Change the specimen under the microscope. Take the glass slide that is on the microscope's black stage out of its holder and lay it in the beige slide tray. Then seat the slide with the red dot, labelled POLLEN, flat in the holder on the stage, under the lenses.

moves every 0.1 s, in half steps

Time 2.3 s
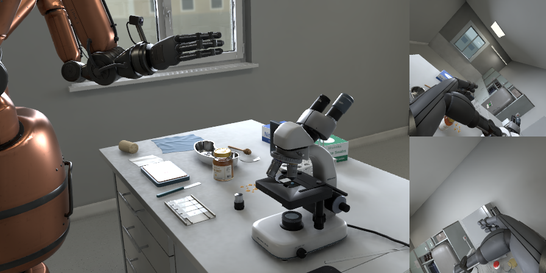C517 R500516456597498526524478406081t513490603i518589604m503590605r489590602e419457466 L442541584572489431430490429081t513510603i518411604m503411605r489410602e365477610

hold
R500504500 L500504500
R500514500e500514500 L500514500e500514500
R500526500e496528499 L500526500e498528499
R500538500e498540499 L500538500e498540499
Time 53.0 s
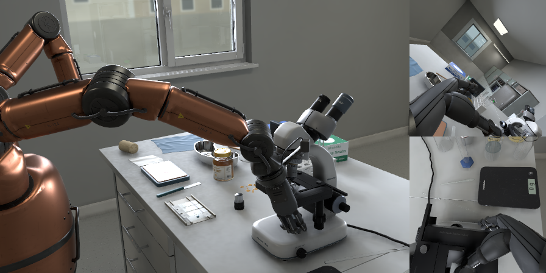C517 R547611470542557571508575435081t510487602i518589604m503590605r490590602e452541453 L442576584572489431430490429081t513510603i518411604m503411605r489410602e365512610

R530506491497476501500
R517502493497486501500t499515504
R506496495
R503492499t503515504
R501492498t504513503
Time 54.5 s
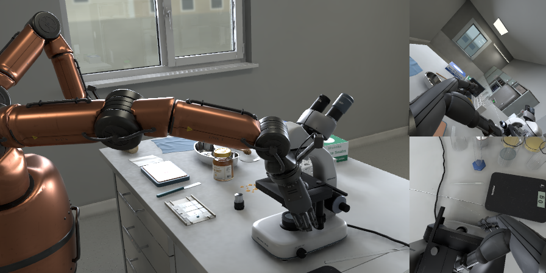C517 R551609468533557575515575436081t514494604i518589604m503590605r490590602e455552456 L442576584572489431430490429081t513510603i518411604m503411605r489410602e365512610

R504498495t499496499
R502494494t499497499
R501490496500502500500
R500488494500504500500
R500490494500506500500
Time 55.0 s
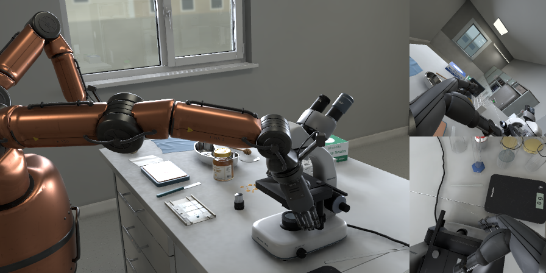C517 R552608467534557574514575436081t513490603i518589604m503590605r490590602e455553457 L442576584572489431430490429081t513510603i518411604m503411605r489410602e365512610

R498490493500508500500
R497492495500506500500
hold
hold
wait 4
R499500502
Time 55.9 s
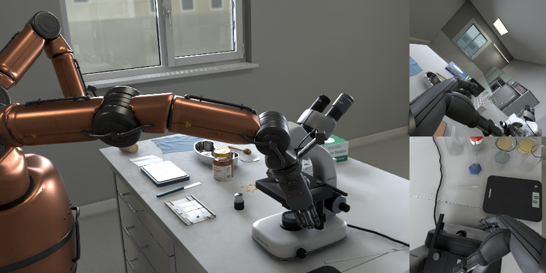C517 R552606466537557573512575435081t513489603i518589604m503590605r490590602e455550456 L442576584572489431430490429081t513510603i518411604m503411605r489410602e365512610

hold
hold
hold
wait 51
R493502487500506500500
R486504472500512500500
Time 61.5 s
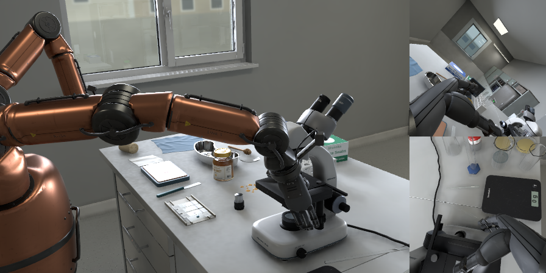C517 R552607466538558573511575435081t513489603i518589604m503590605r490590602e454549455 L442576584572489431430490429081t513510603i518411604m503411605r489410602e365512610

R475502454500516500500
R464498442500516500500
R455492431500514500500
R448486427500512500500
R444482426500510500500e456444448
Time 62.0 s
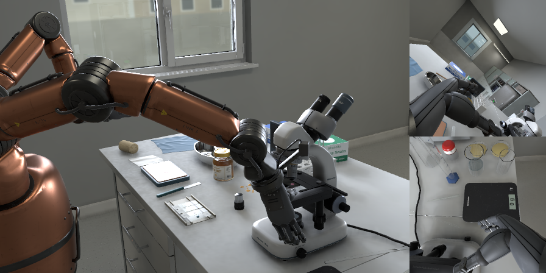C517 R540605448548557566501575434081t513489603i518589604m503590605r490590602e446533443 L442576584572489431430490429081t513510603i518411604m503411605r489410602e365512610

R443482427500508500500e455452450
R454486439500508500500
R466490456500506500500
R483494476
R494496492
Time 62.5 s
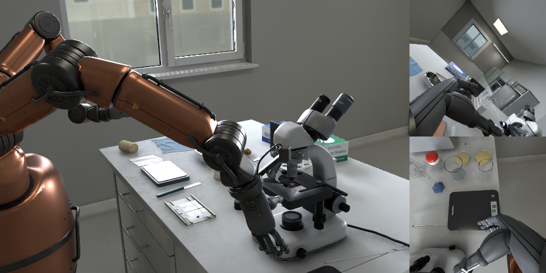C517 R531602436551557564498575434081t513489603i518589604m503590605r490590602e438524435 L442576584572489431430490429081t513510603i518411604m503411605r489410602e365512610

hold
hold
hold
R498500499
hold
